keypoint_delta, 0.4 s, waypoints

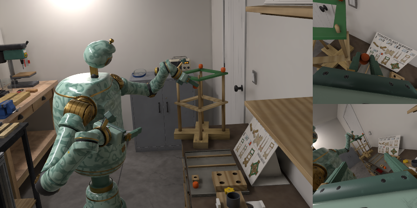R -144 424 1127, 52 7 85, 82 23 -52, 110. L 195 464 1831, 77 59 24, 30 1 -96, 28. Base. Camera 911, -2 30 95, 100 7 0

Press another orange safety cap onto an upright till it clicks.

R500500500 L500435580486500546498500492 B500500500
